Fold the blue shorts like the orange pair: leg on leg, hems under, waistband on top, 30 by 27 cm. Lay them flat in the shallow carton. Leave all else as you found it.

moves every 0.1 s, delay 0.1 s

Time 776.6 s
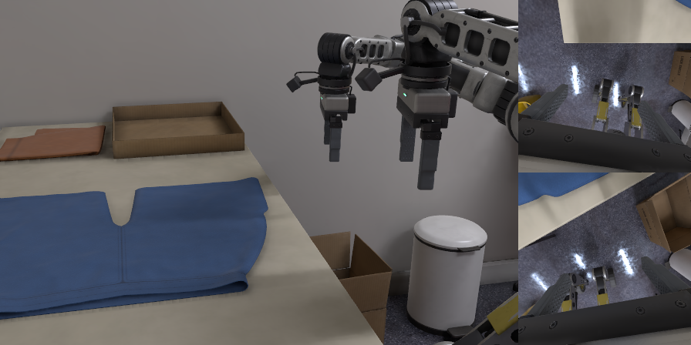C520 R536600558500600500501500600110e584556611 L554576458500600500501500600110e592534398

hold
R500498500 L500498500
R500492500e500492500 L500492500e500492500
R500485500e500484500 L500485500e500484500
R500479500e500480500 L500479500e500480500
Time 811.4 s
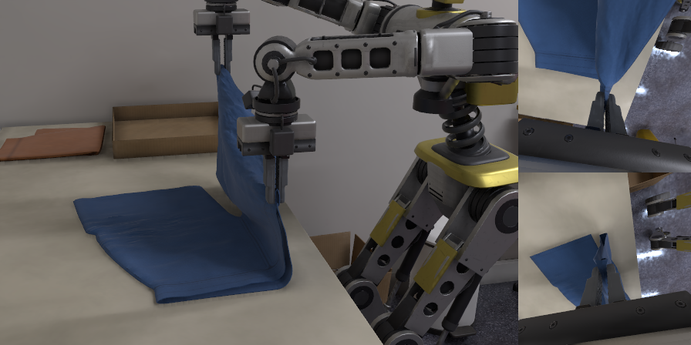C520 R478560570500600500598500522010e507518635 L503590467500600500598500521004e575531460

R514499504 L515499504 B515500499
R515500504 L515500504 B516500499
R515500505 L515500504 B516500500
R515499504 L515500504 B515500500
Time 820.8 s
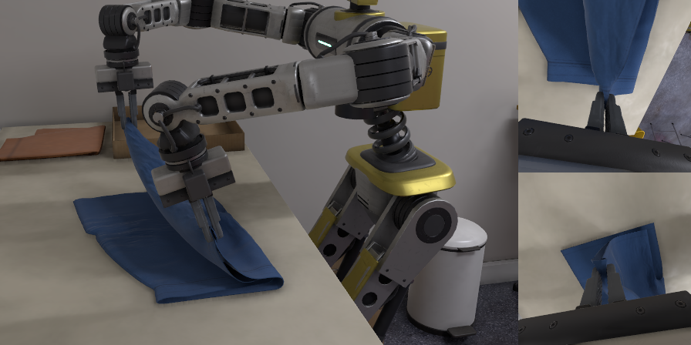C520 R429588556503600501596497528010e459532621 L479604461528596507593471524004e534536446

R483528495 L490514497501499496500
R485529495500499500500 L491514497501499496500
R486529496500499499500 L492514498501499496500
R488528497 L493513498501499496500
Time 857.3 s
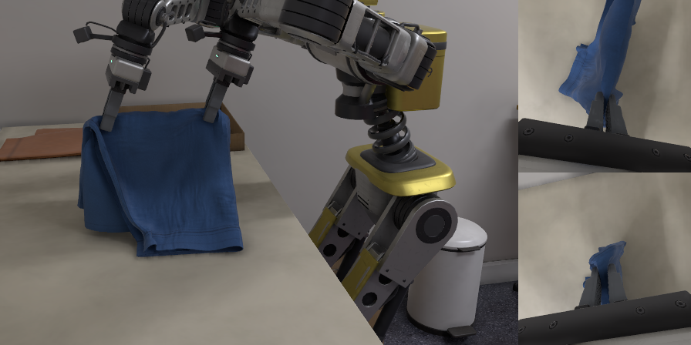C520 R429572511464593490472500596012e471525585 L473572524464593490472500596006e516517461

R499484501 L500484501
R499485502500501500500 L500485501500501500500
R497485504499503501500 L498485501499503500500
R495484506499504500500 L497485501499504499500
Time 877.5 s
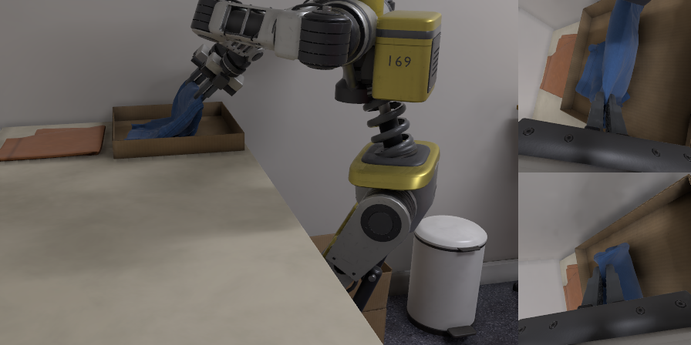C520 R445594704433566534573566517007e549536701 L455594659433569527574566516005e474533578

R502501500
L500501500
hold
hold
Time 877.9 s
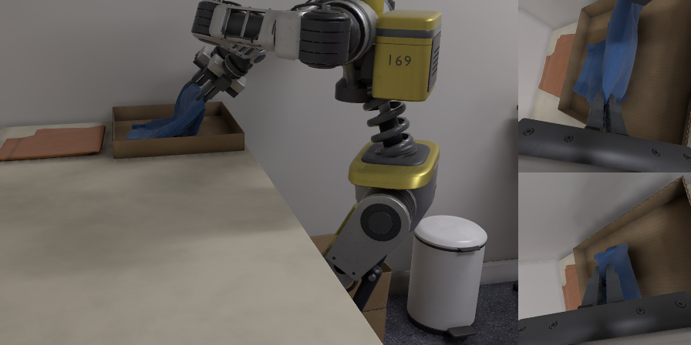C520 R446595704433566533573566517007e550537701 L457595659433568528573566517005e474534578

hold
R498498500 L499498499
R497497500 L497496499
R494494499 L494494499
R491491499 L491492499
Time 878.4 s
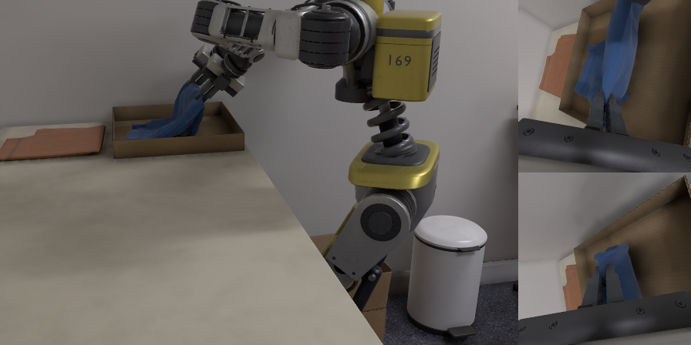C520 R446595704433566533573566517007e550536701 L456595659433568528574566516005e474534578

R488489498 L488489498499499501500
R486487498500501501500 L485486498
R483484498 L483484498499499501500
R480482498500500501500e484492494 L481483497499499501500
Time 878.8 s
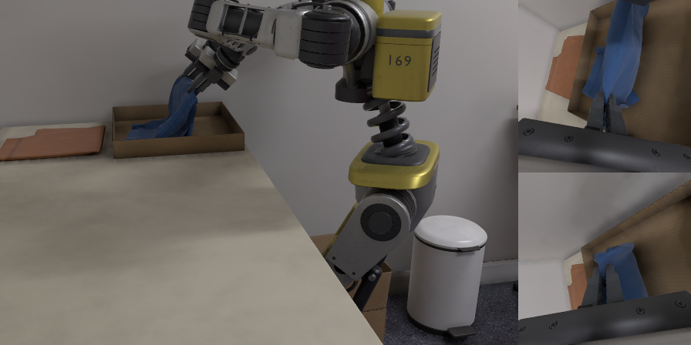C520 R440589703433566534573566516007e546535700 L450589658432568526573567517005e472532577

R479482497500500502500e483489493 L479482497
R479483497e485492493 L479482497499500501500
R479483498500501502500 L479483498499500502500
R479483498 L479483498
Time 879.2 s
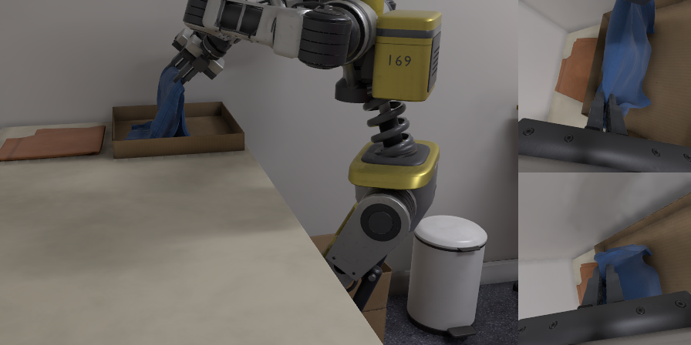C520 R430581702431564534572568516007e538531697 L441582657431568525572568516005e470528574

R478483498501501502500 L478483498499500502500
R478482498 L478482498
R478483498500500502500 L478483498500500502500
R478483498500500503500 L478484497500500502500
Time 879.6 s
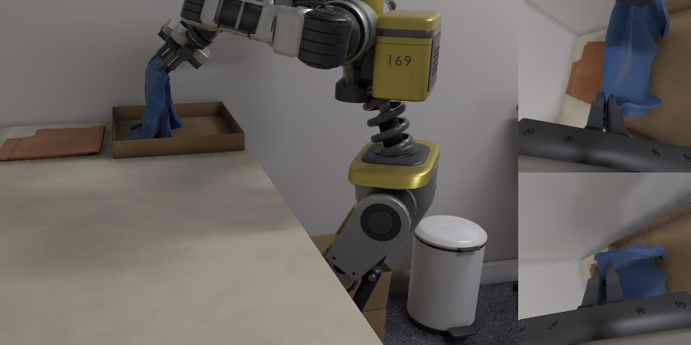C520 R420574702430563535570569516007e530529693 L431574657429566524570570515005e469526572

R478486498500501503500 L478486497499500502500
R479488498 L478488497499500502500
R479491497500500502500 L479491497500500502500
R479493496500500503500 L479493496500500502500e499498498
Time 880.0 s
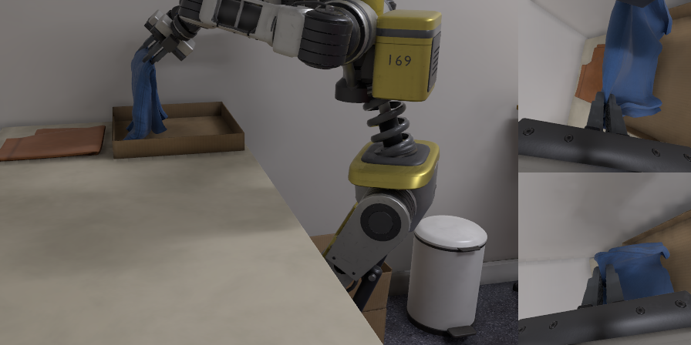C520 R411568701429560535568572515007e523528687 L421568655427564524568572515005e468525571

R479495496 L479495496500500503500e500497498
R479496497500500502500 L479495496e499501498
R482497497500500502500 L483496496500501502500e497503497
R488498497500500502500 L488498497e498502498
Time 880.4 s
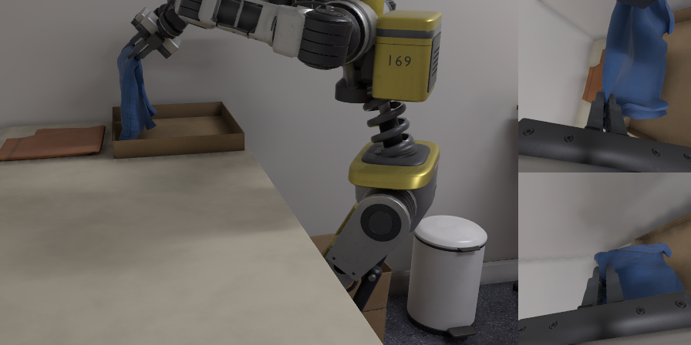C520 R401566699427558535566574515007e515530680 L412566654425562524566574515005e468525571

R494501499 L494501499e500501499
R498504500 L498505500
R500508500 L501509500
R501511500 L501511500
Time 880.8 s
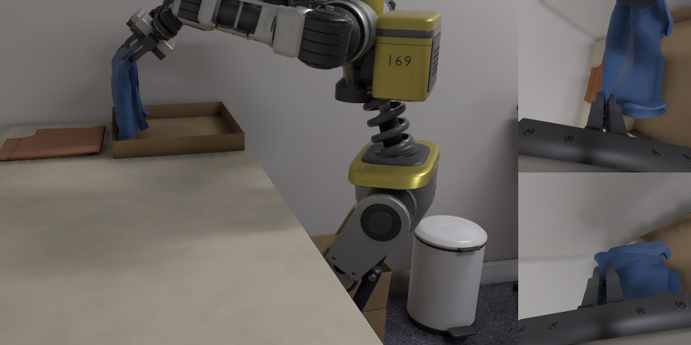C520 R399567699426558535565574515007e512531677 L409568653425562524566574514005e468526570

R501511501 L501510500
R501509501 L501509500
R501506501 L501507500
R500503500 L501504500
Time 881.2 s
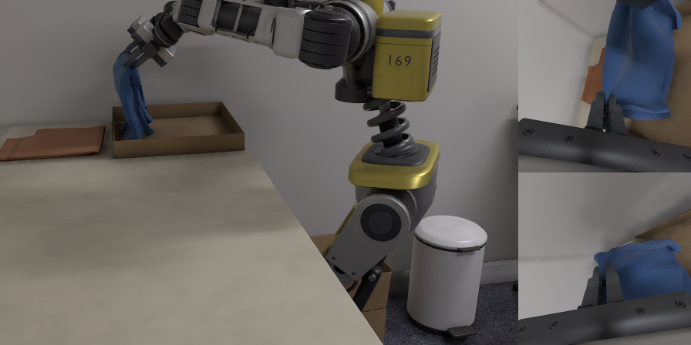C520 R399572699426558535565574515007e512533677 L410572653425562524566574514005e467528570

R500501500
hold
hold
hold
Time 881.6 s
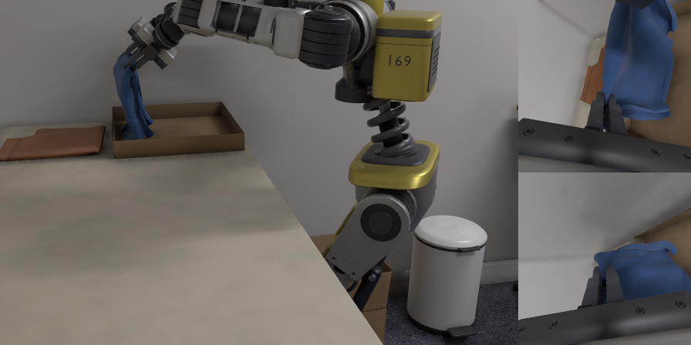C520 R399573699426558535565574515007e512533677 L410573654425562525566574514005e467529570

hold
hold
hold
L500499499
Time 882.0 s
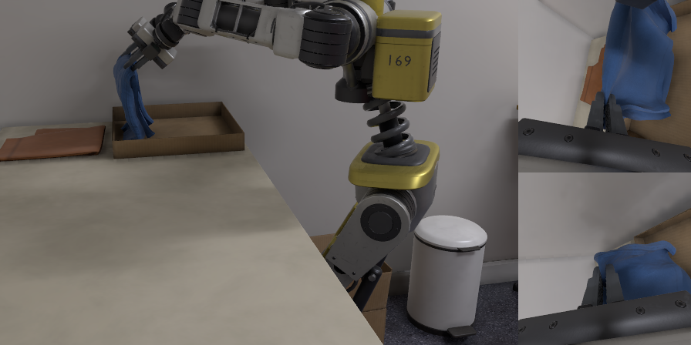C520 R399573699426558535565574515007e512533677 L410573654425562525566574514005e467529570

hold
L500499500
hold
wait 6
R522508505500500499500 L522508504
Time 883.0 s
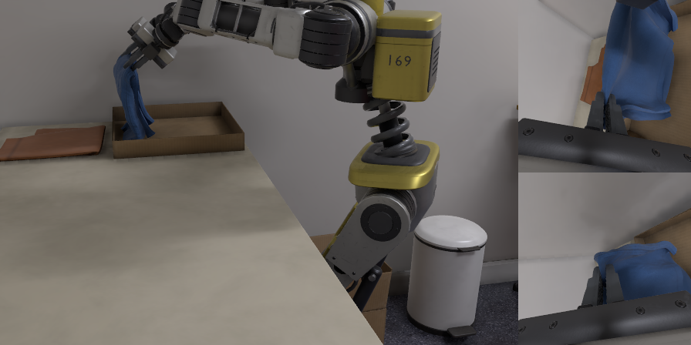C520 R399573699426558535565574515007e512533677 L410573654425562525566574514005e467529570

R545517510 L545517509501500499500
R555522513500500499500 L555521512e507501510
R561534512500500497500 L560533512500500498500e512508516
R567548512499499496500e553511530 L566547511501500496500e514519518
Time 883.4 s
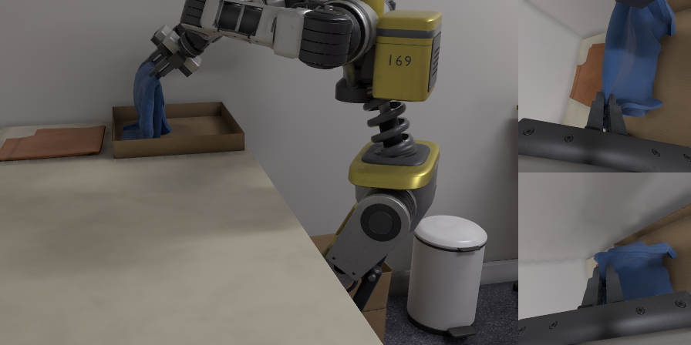C520 R418580703427559535566573516007e526533690 L429580657426562525566573515005e469529572

R565553511499499495500 L564552510502501495500
R557551508499499493500 L556549508503502494500e511533510
R546544506500498493500 L545542506504502494500e509537506
R536536506500498494500 L535534505503502495500e508534502
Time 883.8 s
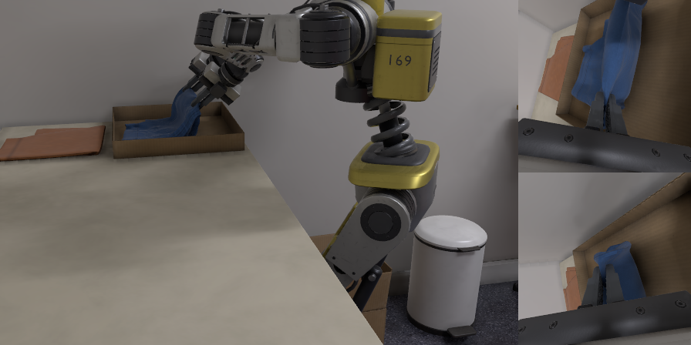C520 R444602706432565533572567516007e546539700 L456602661432567529572567516005e475540579

R527528504499499495500 L526526504503502496500e507525502
R520522503499499495500 L519521503503502496500e505520500
R514517502499499496500 L513516502502501497500e504519497
R510514501499499497500 L509513501501500497500e504515499
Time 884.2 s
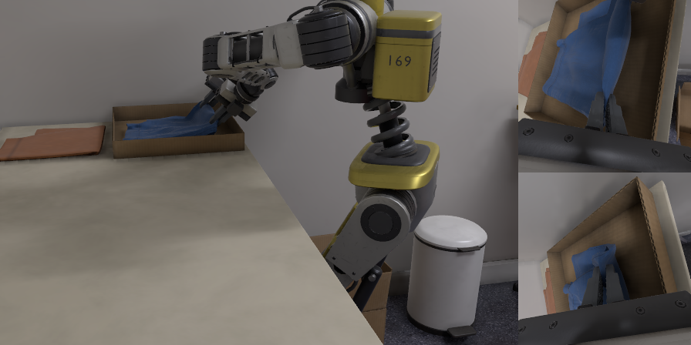C520 R455614708436570531576562517007e554541701 L466614663436569534577562517005e478552579

R506511501499499498500 L506510500
R504508501 L504507500
R502504500 L502504500
hold
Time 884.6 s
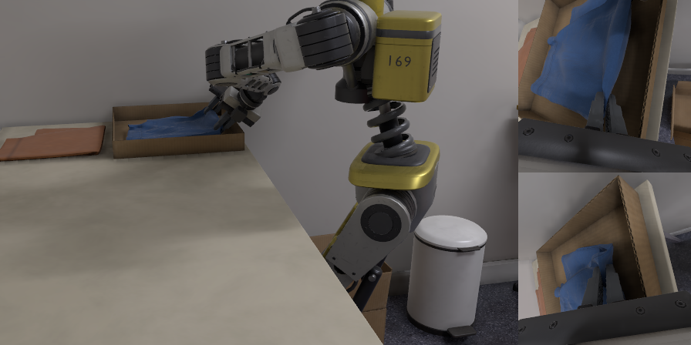C520 R458618709437572529578561518007e555543701 L468618663438570534578560518005e479557579

R500500500500500499500
hold
hold
R500500500500500500525 L500500500500500500526
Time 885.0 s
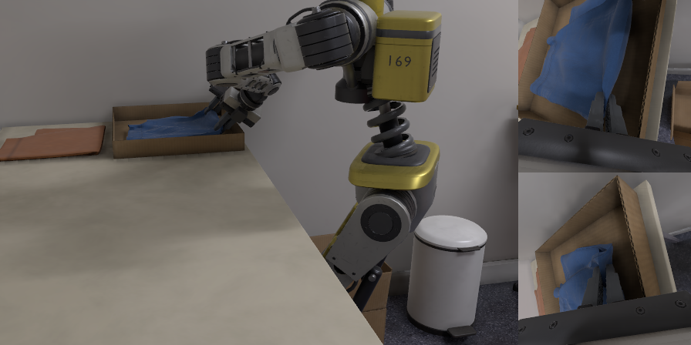C520 R458618709438572529578560517007e555542701 L469618663438570534578560518005e480557579

hold
hold
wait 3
R500499499 L501499500
R501498499 L502498499
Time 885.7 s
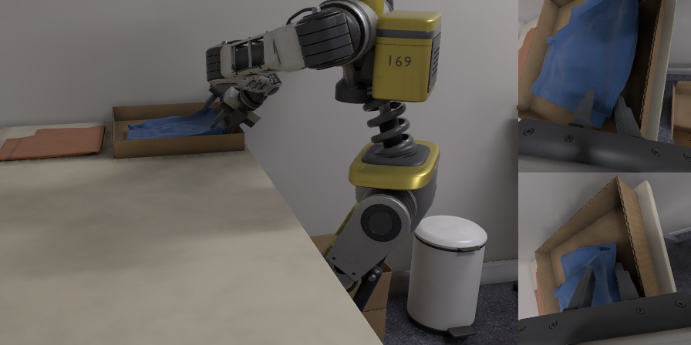C520 R458618709438572529578560517032e555542701 L469618663438570534578560518031e480557579

R502497499 L502497498
R503496498 L502496498
R504495498 L504495498
R506494497 L506494497
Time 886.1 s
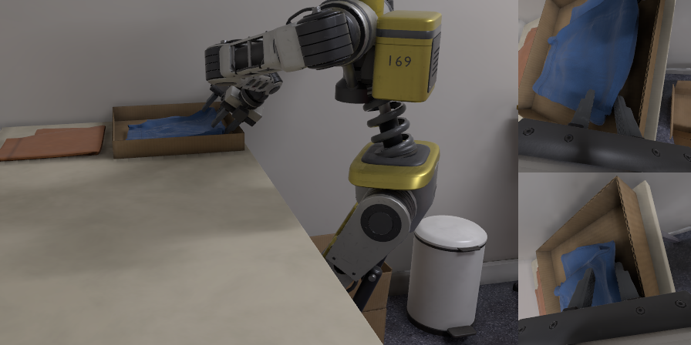C520 R459617708438572529578560517032e556542702 L469617662438570534578560518031e479557579

R507493496 L507493496
R508491496 L508491496
R508490495 L508490495
R509487494500500499500 L509487495500500499500
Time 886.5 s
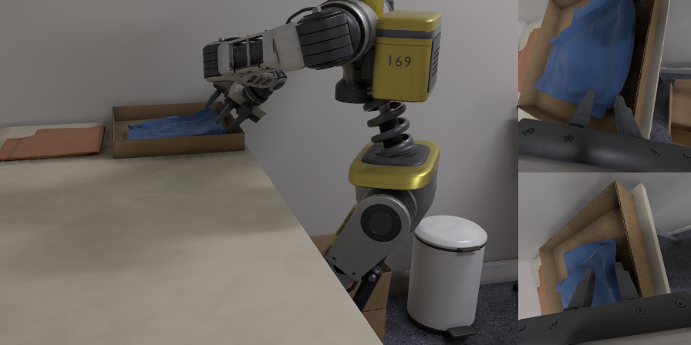C520 R461614706438572529578560518032e559541702 L472614661438570534578560518031e478555579

R509484494500500498500 L509484494500500498500
R509482493501500497500 L508481493500499496500
R508480492501500496500 L508480492500499495500
R505479491501500495500 L506479491500499495500
